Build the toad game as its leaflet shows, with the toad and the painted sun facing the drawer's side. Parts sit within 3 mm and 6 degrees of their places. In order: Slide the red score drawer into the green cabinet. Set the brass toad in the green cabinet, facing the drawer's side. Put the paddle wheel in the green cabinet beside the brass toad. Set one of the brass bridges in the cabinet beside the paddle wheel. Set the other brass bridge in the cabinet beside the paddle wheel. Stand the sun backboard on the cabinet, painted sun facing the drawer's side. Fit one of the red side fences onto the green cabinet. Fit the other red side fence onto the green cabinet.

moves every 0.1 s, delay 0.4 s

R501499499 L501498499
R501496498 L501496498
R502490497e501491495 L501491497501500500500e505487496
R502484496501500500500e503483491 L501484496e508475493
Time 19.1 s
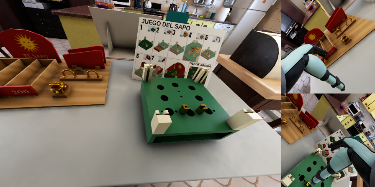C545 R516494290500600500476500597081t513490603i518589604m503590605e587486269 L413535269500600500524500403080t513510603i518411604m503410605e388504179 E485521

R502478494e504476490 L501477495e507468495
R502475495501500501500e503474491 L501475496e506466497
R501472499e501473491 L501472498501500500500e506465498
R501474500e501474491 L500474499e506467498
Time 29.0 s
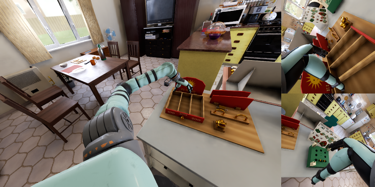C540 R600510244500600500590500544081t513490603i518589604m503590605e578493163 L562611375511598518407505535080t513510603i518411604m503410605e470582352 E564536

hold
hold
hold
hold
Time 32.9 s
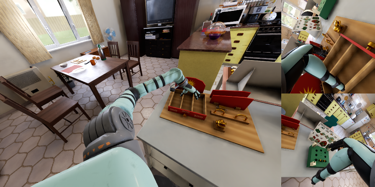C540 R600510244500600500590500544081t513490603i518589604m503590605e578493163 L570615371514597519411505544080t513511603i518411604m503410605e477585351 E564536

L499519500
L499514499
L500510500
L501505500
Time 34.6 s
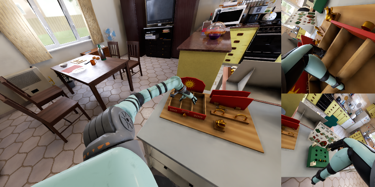C540 R600510244500600500590500544081t513490603i518589604m503590605e578493163 L572632375513597518410504544079t513508604i518413605m503419605e482592347 E564536

hold
hold
L500494498
L499485498
L499474497
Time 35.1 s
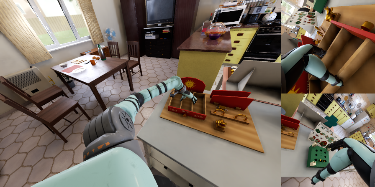C540 R600510244500600500590500544081t513490603i518589604m503590605e578493163 L572632375513597518410504544073t513504605i518418606m503419605e482592347 E564536

L500467495
L500460492
L501454488500499499500
L502451484500498499500e501483507
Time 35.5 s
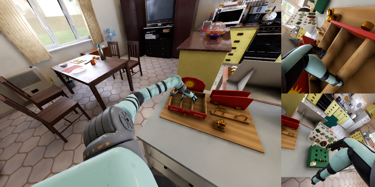C540 R600510244500600500590500544081t513490603i518589604m503590605e578493163 L572628375513597518410504544073t513504605i518418606m503419605e481591348 E564536

L503450482500497500500
L504452478500496500500
L504454473500495500500
L504459470500495500500
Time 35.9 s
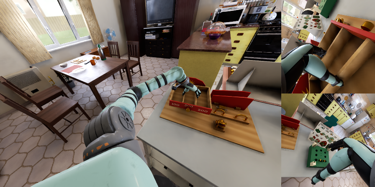C540 R600510244500600500590500544081t513490603i518589604m503590605e578493163 L572611371514597519410504543073t513504605i518418606m503419605e479584351 E564536

L504465469499495500500
L504473473499496500500t500457498i499525501
L503480481500496500500
L501488488500497500500
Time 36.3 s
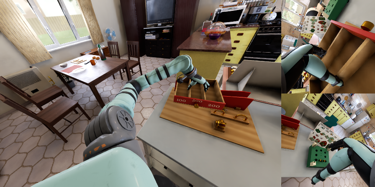C540 R600510244500600500590500544081t513490603i518589604m503590605e578493163 L574592362512597520407504537073t513504605i518418606m503419605e480575354 E564536

L500494494
hold
L499497499
hold
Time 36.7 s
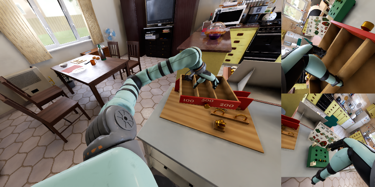C540 R600510244500600500590500544081t513490603i518589604m503590605e578493163 L576582352510597521405503531073t513504605i518418606m503419605e482567356 E564536

B501498497
B504490487
B509478474
B513467461
B517458450
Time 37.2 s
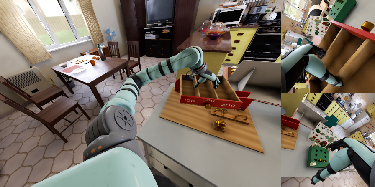C540 R600510244500600500590500544081t513490603i518589604m503590605e578493163 L576582351510597521405504531073t513504605i518418606m503419605e483567356 E564536

B519450441
B521444434
B522441430
B522441429
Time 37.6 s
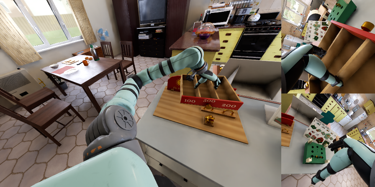C540 R601510243501600499590500544081t513490603i518589604m503590605e581493160 L577582350511597520405504530073t512504605i517418606m503419605e486567354 E564536

B521442430
B520446435
B518452442
B515460452
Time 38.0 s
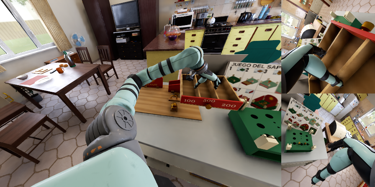C540 R600510243500600500590500544081t513490603i518589604m503590605e577493162 L576582351510597520405503531073t512504605i517418606m503419605e482567355 E564536

B512470464
Lt501458498 B508481477
hold
hold
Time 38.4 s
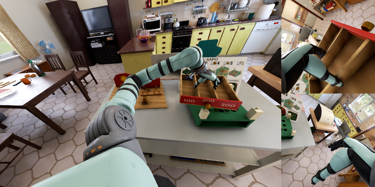C539 R599510243500600500590500544081t513490603i518589604m503590605e577493161 L575582352510597521405503531073t512504605i517418606m503419605e484567355 E564536

hold
hold
hold
hold
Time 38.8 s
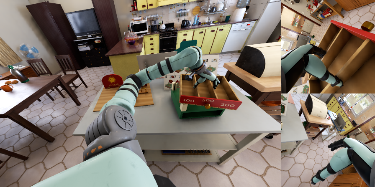C539 R599510244500600500590500544081t513490603i518589604m503590605e576493165 L575582352510597521405503531073t512504605i517418606m503419605e480567358 E564536

hold
hold
hold
hold
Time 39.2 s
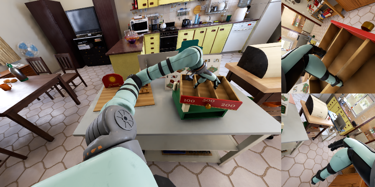C540 R600510244500600500590500545081t513490603i518589604m503590605e579493162 L576582351510597520405504531073t512504605i517418606m503419605e483567355 E564536

L502497484500497500500
L505497466500493500500
L506496454500491500500
L507497447500490500500
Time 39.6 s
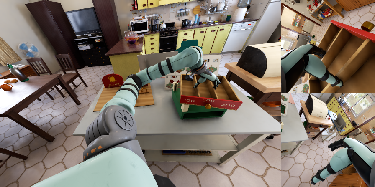C540 R600510244500600500590500544081t513490603i518589604m503590605e578493163 L576582352510597521405504531073t512504605i517418606m503419605e483567356 E564536

L508498444500489500500e532499494
L507500444500489500500
L507510449500490500500
L506523456499491499500
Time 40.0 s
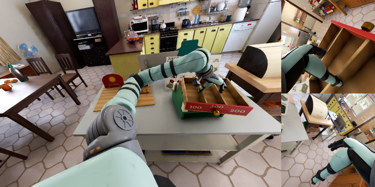C540 R600510244500600500590500544081t513490603i518589604m503590605e578493163 L578582340508597521402503522073t512504605i517418606m503419605e486566356 E564536

L503537469499494499500
L501547483
L499551493
L498552498t501459499m500520499
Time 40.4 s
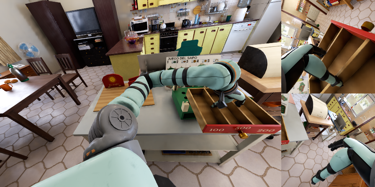C540 R600510244500600500590500544081t513490603i518589604m503590605e578493163 L582586315504597523400503504073t512504605i517418606m503419605e504567351 E564536

L498547500
L499539500
L499529499
L499520500
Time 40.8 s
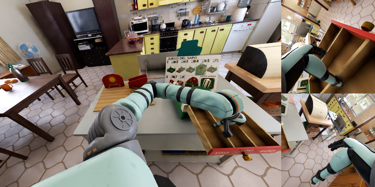C540 R600510244500600500590500544081t513490603i518589604m503590605e578493163 L583608308504597523400504500073t512504605i517418606m503419605e503581347 E564536

L498510500
hold
hold
hold
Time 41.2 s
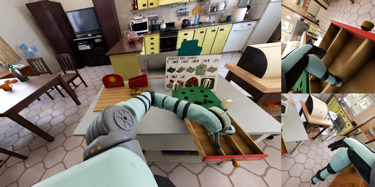C540 R600510244500600500590500544081t513490603i518589604m503590605e578493163 L583624308504597523400504500073t512504605i517418606m503419606e500589344 E564536

L503498501501497500500
L506499503501494500500
L506498504501494500500
L504498506501496499500
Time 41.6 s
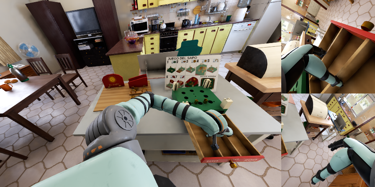C540 R600510244500600500590500544081t513490603i518589604m503590605e578493163 L582626308504597522400504500073t512505605i517418606m503419606e499589344 E564536

L503497507
L503497509500499500500
L503497509
L502497509
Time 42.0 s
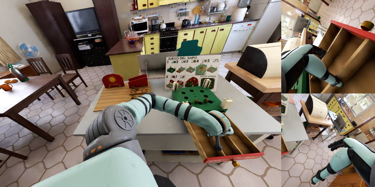C540 R600510244500600500590500544081t513490603i518589604m503590605e578493163 L585626310502597524400503494073t512505605i517418606m503419606e501590343 E564536

L500497510501501500500
L497498511501503500500
L494498514500504500500
L493497519500505500500
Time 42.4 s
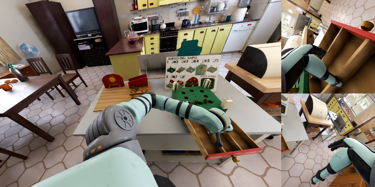C540 R600510244500600500590500544081t513490603i518589604m503590605e578493163 L586626314502597524400504492073t512505605i517418606m503419606e501589344 E564536

L494497524500504500500
L495498528500503500500
L497498529
L498497527500501499500
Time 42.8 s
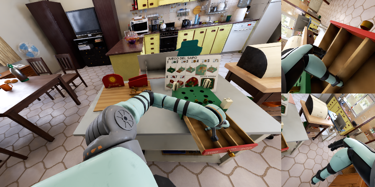C540 R600510244500600500590500544081t513490603i518589604m503590605e578493163 L585626320503597524400504496073t513505605i517418606m503419606e496586347 E564536

L498498521
L499499515
L499499507
Lt499459499i500524502
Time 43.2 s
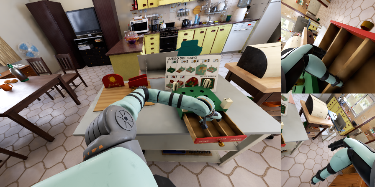C540 R600510244500600500590500544081t513490603i518589604m503590605e578493163 L584626332504597524400504500073t513505605i517418606m503419606e490582351 E564536

hold
L500497499
L500498499t500469501i500519502m501514499
Lt500490502i500506501m500505500
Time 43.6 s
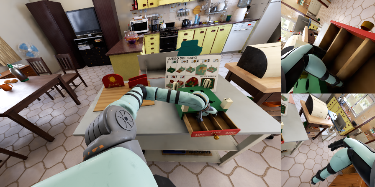C540 R600510244500600500590500544081t513490603i518589604m503590605e578493163 L584627338504597524400504501073t513505605i517418606m503419606e488581351 E564536

Lt501500500i499500500m500499500
Lt501501500i499499500
Lt501501500i500499500m500498500
Lt500501500i500499500m500498500
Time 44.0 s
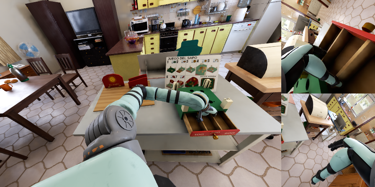C540 R600510244500600500590500544081t513490603i518589604m503590605e578493163 L584627338505597524400505501074t512505605i518417606m504419606e488581351 E564536

Lt500501500i500499500m500496501
Lt500501500m500497500
hold
hold
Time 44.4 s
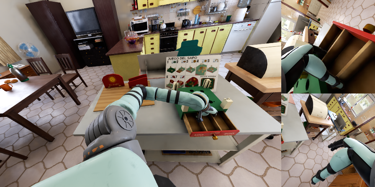C540 R600510244500600500590500544081t513490603i518589604m503590605e578493163 L584627338505597524400505501080t512509604i518414605m503416606e488581351 E564536

L499496499
L499484498
L499473494t500499500
L499476476500502501500i500499500m500498500
L499485457501504502500t501500500i500498499m500497499
L499493448502504502500
L500498446501504502500t500501500
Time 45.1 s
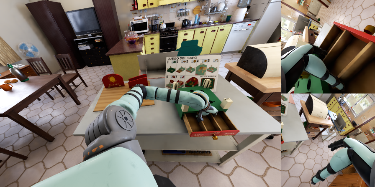C540 R600510244500600500590500544081t513490603i518589604m503590605e578493163 L584624338504597524400505500080t512510603i517413605m503413606e488580352 E564536

L500503449501504502500
L499509455501504502500
L498519472
L498528491500501500500
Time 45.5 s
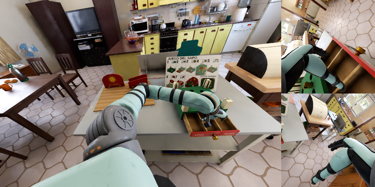C540 R600510244500600500590500544081t513490603i518589604m503590605e578493163 L584618322504597525400503505080t513510603i517414605m503411606e495579350 E564536

L499524510
L499514524
L499505533
L499500536
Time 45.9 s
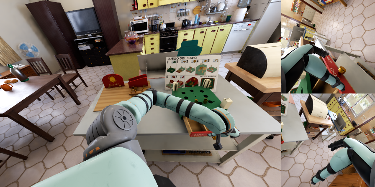C539 R600510244500600500590500544081t513490603i518589604m503590605e578493163 L583623305503596527400500510080t513511603i517415605m503411605e503586345 E564536

L500498538
L500499538t499499500
L499499537
L499498534t498499500
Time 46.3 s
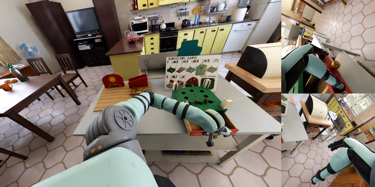C540 R600510244500600500590500544081t513490603i518589604m503590605e578493163 L583630313503596526401500510080t514511603i517415605m504410605e498587346 E564536

L500498527
L500498520
L500498514t498500500m499500500
L499498511
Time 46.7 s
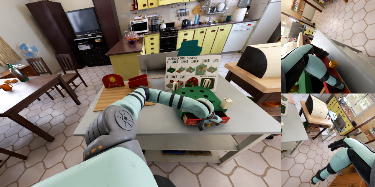C540 R600510244500600500590500544081t513490603i518589604m503590605e578493163 L584630332503596526401500510080t514510603i517415605m504410605e490581351 E564536

L499498506
hold
Lt497501499
hold
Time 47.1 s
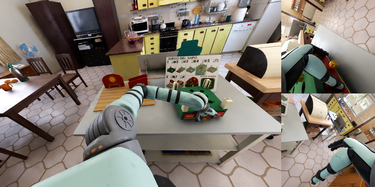C540 R600510244500600500590500544081t513490603i518589604m503590605e578493163 L584630340503596526401500510080t513510603i517415605m503410605e489579352 E564536

L499498499
L499497489t496501499
L499494480
L500483482t500500501
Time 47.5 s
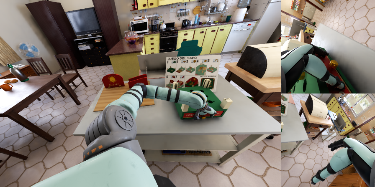C540 R600510244500600500590500544081t513490603i518589604m503590605e578493163 L584630341503596526401500510080t514510603i517415605m504410605e489579352 E564536

L500472489t502500501m501500500
L499473495
L499481498
L499490499
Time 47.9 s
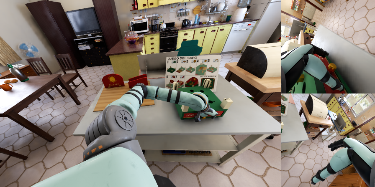C540 R600510244500600500590500544081t513490603i518589604m503590605e578493163 L584629336503596526401500510080t510511602i517415605m503410605e490579352 E564536

hold
hold
hold
L495485501500499500500t500495501i500503500m500505500
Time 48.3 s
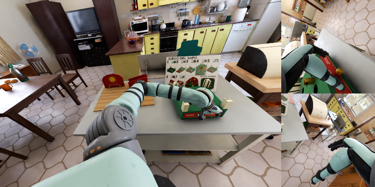C540 R600510244500600500590500544081t513490603i518589604m503590605e578493163 L584619334503596527401500510080t513511603i517414605m504410605e491575353 E564536

L491470504499497500500i500503500
L487459506499495499500t500494501i500502500m500505500
L484453508499494499500t500496501i500497499m500501500
L479454510499493500500t500484503i500504501m500505501
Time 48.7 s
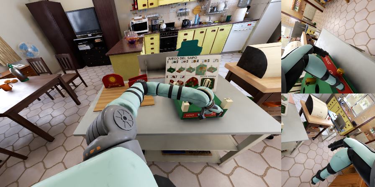C540 R600510244500600500590500544081t513490603i518589604m503590605e578493163 L583618334503596526400500510080t513511603i517414605m504410605e491575353 E564536

L475458513499492500500t500499500i501497498m500502500
L471468515499489499500t500491501i500501500m500505500
L469477517498485498500t500508498i501492498m499500500
L466485519497483498500t500501500i500495499m500501500
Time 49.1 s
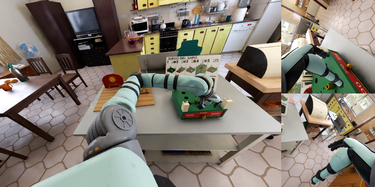C540 R600510244500600500590500544081t513490603i518589604m503590605e578493163 L576599338502597525400502501071t513502605i517421607m504416605e484561357 E564536

L462491521497482499500t500490500i500502500m500504500
L459496522498482499500t500503499i500498499m500499500
L458498522498482498500t500498500i500499500m500501500
L458498522498482498500t500510499i500496499m500496500
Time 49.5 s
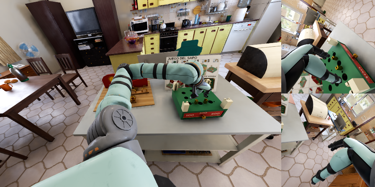C540 R600510244500600500590500544081t513490603i518589604m503590605e578493163 L565589345500597523401504484067t513499606i518421607m503419605e474552358 E564536

L458498522498482499500t500506499i500498499m500498500
L458498522498483499500
L458498522497483498500e479461471
L458498522497482498500e482470473
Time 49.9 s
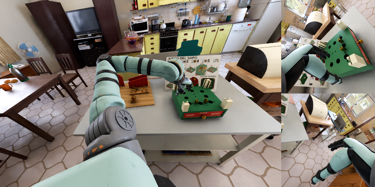C540 R600510244500600500590500544081t513490603i518589604m503590605e578493163 L547588355498598519410506458067t513498606i518418606m504420605e456538353 E564536

L458498522498482499500
L458499522498482499500
L459501522498482498500
L459504522498483499500
